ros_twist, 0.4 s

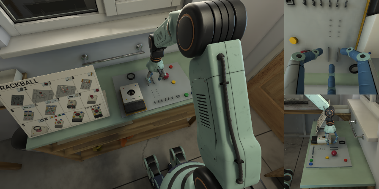R 524 -33 79, -1 1 -100, 47 88 0, 53, tips 0 -35 146, 30 17 146, -30 18 146. Base. Head -17 57. Camera 46 189 698, 52 -16 -84, -30 -95 0

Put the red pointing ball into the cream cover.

twist: {linear: {x: 0.058, y: -0.204, z: -0.027}, angular: {x: 0.00, y: 0.00, z: 0.05}}
gripper: {position: 0.054}
thumb: {thumb_x: 0.000, thumb_y: 0.000, thumb_z: 0.000}
index: {index_x: 0.000, index_y: 0.000, index_z: 0.000}
middle: {middle_x: 0.000, middle_y: 0.000, middle_z: 0.000}
cmd_vel: {linear: {x: 0.000, y: 0.000}, angular: {z: 0.000}}
head: {pan: 0.00, tilt: 0.00}
